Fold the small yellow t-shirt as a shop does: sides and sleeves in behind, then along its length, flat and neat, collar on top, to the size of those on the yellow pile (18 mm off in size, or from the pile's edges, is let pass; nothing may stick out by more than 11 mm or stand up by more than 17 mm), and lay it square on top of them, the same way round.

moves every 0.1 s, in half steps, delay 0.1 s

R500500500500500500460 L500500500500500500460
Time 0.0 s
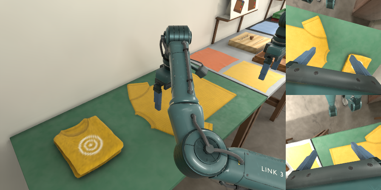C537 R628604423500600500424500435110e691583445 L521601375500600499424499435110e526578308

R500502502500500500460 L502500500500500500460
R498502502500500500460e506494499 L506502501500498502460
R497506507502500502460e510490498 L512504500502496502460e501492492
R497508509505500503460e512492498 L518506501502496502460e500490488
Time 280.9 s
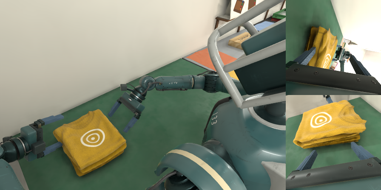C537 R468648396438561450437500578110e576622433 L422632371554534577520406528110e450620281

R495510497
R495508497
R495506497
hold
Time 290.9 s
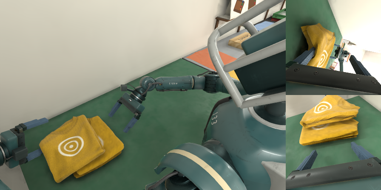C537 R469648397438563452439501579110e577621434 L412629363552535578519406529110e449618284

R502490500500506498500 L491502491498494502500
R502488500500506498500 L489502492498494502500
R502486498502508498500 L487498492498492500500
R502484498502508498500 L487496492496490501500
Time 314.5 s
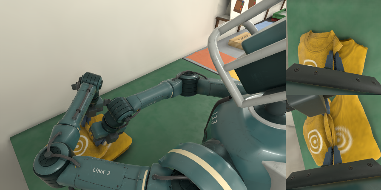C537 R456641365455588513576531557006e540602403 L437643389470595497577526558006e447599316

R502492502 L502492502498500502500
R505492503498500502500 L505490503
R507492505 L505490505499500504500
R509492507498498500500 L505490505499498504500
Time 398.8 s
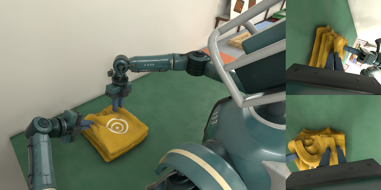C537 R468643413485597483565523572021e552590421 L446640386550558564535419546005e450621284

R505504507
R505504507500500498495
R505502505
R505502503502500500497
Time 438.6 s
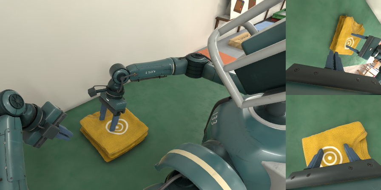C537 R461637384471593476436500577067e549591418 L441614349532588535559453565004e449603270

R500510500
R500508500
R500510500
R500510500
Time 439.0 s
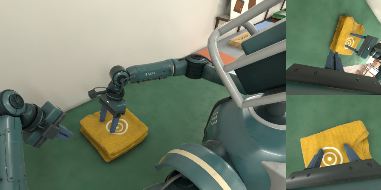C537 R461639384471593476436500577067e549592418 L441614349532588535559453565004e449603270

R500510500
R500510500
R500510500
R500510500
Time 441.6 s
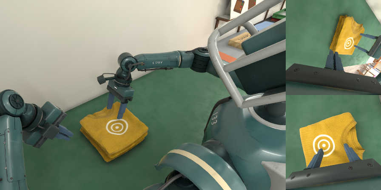C537 R469631398471593476436500577067e558589427 L441614349532588535559453565004e449603270

R517508532
R517510530
R514510524
R512508522
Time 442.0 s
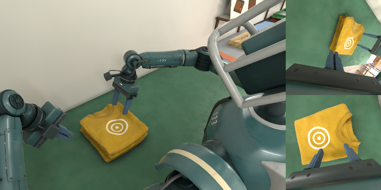C537 R473633405471593475436500577067e563590431 L441614349532588535559453565004e449603270

R511506517
R508506515
R505504509
R503502506
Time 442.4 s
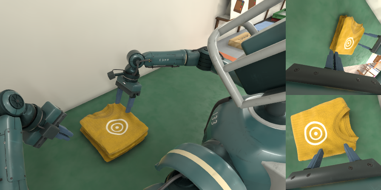C537 R475634408471593475436500577067e565591432 L441614349532588535559453565004e449603270

hold
hold
hold
R500502502
R500504502
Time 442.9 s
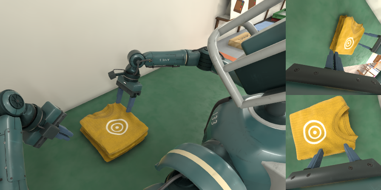C537 R475635408471593476436500577067e565591433 L441614349532588535559453565004e449603270

R500506502502498500500
R500508502
R500508502
R502510502
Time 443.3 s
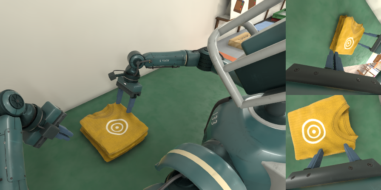C537 R476636409472593476435500576067e565592433 L441614349532588535559453565004e449603270

R502510500
R502510500
R500510500
R500510500
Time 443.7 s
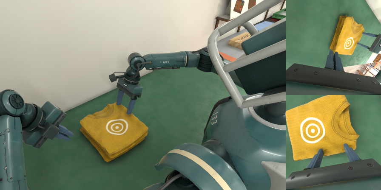C537 R476638409472593476435500576067e565593433 L441614349532588535559453565004e449603270

R500510500
R502510502
R502510502
R500510500
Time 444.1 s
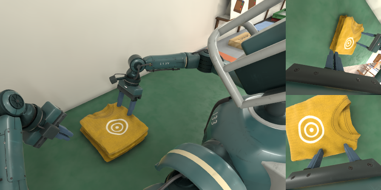C537 R476640409472593476435500576067e566594433 L441614349532588535559453565004e449603270

R500510500
R500510502
R500508502
hold
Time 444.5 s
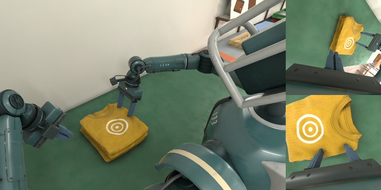C537 R476642409472593476435500576066e566595433 L441614349532588535559453565004e449603270

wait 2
R500500500
R500494500
R500488500
R502480500
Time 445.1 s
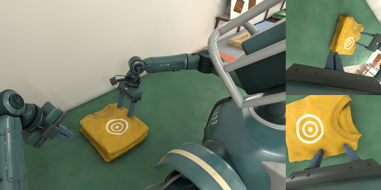C537 R476641409472593476435500576067e566594433 L441614349532588535559453565004e449603270

R502474500500502500500
R502470500498502502500
R507470503497500505500
R513472506495500505500
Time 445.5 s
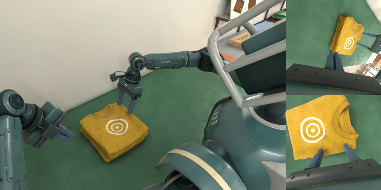C537 R477636409470592476436500577067e567592434 L441614349532588535559453565004e449603270

R517476507493500507500
R522480511491500509500
R526488514491500509500
R529494516491500509500
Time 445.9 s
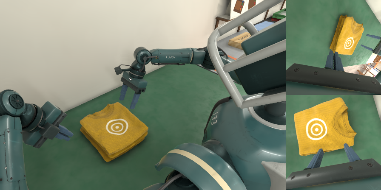C537 R481631411465589471436500577067e574593438 L441614349532588535559453565004e449603270

R528498514491500509500
R526500512491500509500
R524502510491500509500
R522502509493500507500
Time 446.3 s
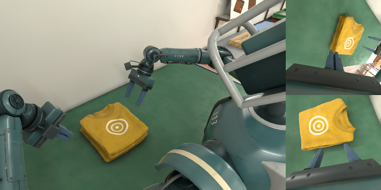C537 R487631414459585466436500577067e584597442 L441614349532588535559453565004e449603270

R520504509493500507500
R517504507493500507500
R513504506495500507500
R511504504497500505500
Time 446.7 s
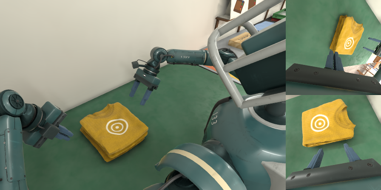C537 R491631416454580462436500577067e590600444 L441614349532588535559453565004e449603270

R507502503496500503500
R504500501
hold
hold
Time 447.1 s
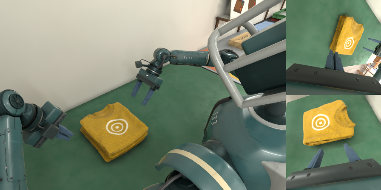C537 R492632416453579461436500577067e592601444 L441614349532588535559453565004e449603270

hold
R499500496500500500494
R501500492
R502498486502498498500
R501496482504498497494
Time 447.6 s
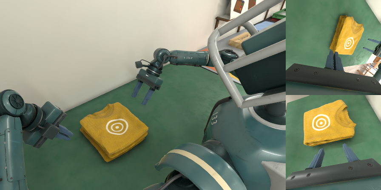C537 R492631415453579461436500577061e591600444 L441614349532588535559453565004e449603270

R500496474505500495500
R499496468505500495494
R500496464505500495500
R500496462505500493494e479480495
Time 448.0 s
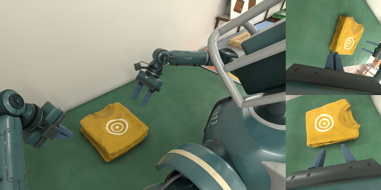C537 R492631409456582463436500577049e588598443 L441614349532588535559453565004e449603270

R500498460505500493500e479476495
R499502458505500493494e474482492
R498506460505500493500
R498508464507498493500
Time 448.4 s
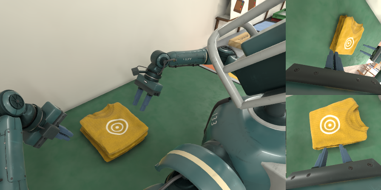C537 R492631400460585466436500577036e583594442 L441614349532588535559453565004e449603270

R497512468507498493500
R497510470505500493500
R498510476503500495500
R499510480503500495500
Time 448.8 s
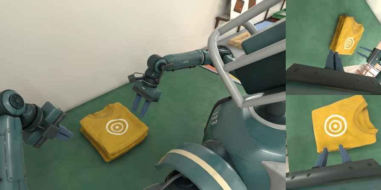C537 R491633394465589470435500576036e578593440 L441614349532588535559453565004e449603270

R498508486
R499504492502500498500
hold
hold
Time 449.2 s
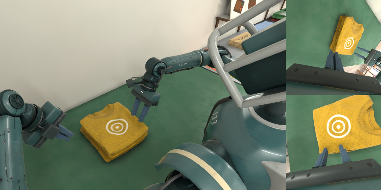C537 R491634391467590471435500576036e576592439 L441614349532588535559453565004e449603270

hold
R498502500
R498504500
R498508500
R500510500
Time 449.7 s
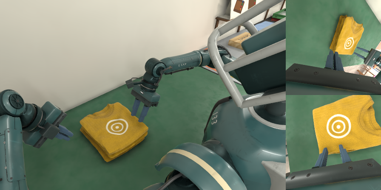C537 R491635391467590471435500576036e576593439 L441614349532588535559453565004e449603270

R500510500
R500508500
R500508502
R502508502
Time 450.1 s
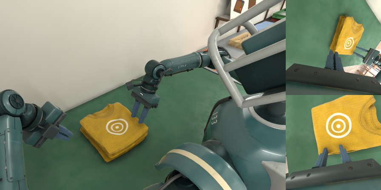C537 R491637391467590471435500576036e576594439 L441614349532588535559453565004e449603270

R502508500
R500508500
R500510500
R500510500
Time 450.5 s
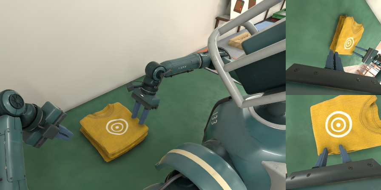C537 R491639391467590471435500576036e577595439 L441614349532588535559453565004e449603270

R502510500
R502510502
R500510502
R500508500
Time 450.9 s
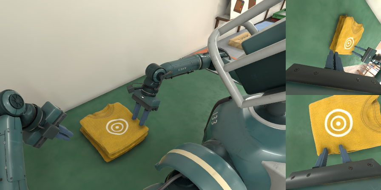C537 R491641392467590472435500576036e577596439 L441614349532588535559453565004e449603270

R500506500
hold
R500502500
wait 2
R500500500
R500496500
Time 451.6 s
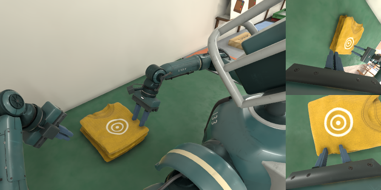C537 R491642392467590471435500576036e577596439 L441614349532588535559453565004e449603270

R500490500502502500500
R500486498
R500482498
R500478502
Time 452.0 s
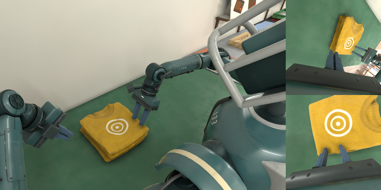C537 R491639391466590473436500577036e577594439 L441614349532588535559453565004e449603270

R501476504498500502500
R503476508497500505500
R504478510495500507500
R504482514495500507500
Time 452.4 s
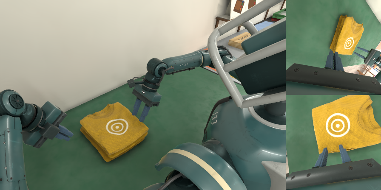C537 R492634393464588471436499577036e579593440 L441614349532588535559453565004e449603270

R504490510
hold
hold
hold
R504498512495500505540
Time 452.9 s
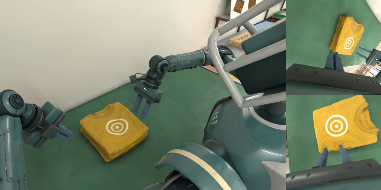C537 R492632394462587470436499577036e581593441 L441614349532588535559453565004e449603270

R508496523491500507540
R511498531489500510540
R511502533491500509540
R511508535491500509540
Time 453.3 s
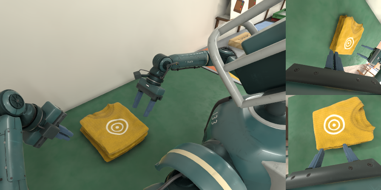C537 R495632401456582463436500577074e588597443 L441614349532588535559453565004e449603270

R509510535491500509540
R506512536491500509500
R503512534491500509500
R503516530491500509500
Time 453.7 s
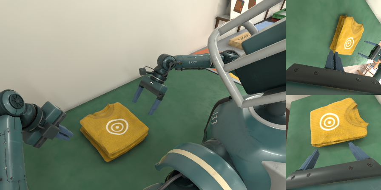C537 R496635408451576458436500577109e595602445 L441614349532588535559453565004e449603270

R500516526492500511500
R497520521492500511500
R497522519491500509500
R494524515491500507500
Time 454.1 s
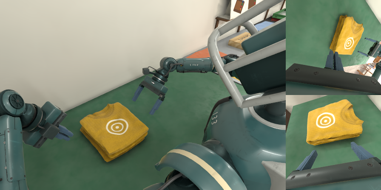C537 R496639412446570454436500577110e600608444 L441614349532588535559453565004e449603270

R494524511493500507500
R495526509495500507500
R495526505495500507500
R494526503
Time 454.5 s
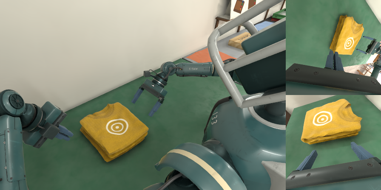C537 R494644414442565451436501576110e601613443 L441614349532588535559453565004e449603270

R494524501497500505500
R494522501
R494518501497502505500
R496516501
